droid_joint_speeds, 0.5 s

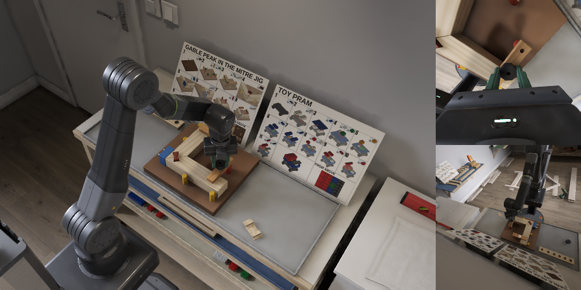R joints 5 38 91 0 51 -46, 527 -106 133, 0 0 -100, 66 -75 0, 34. Torso joints 470. Base. Camera -173 -611 1226, 53 39 -75, 59 -80 0

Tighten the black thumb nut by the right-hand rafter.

[0.00, 0.00, -0.01, 0.01, 0.01, 1.95, 0.76, 0.000, 0.000, 0.000, 0.000]
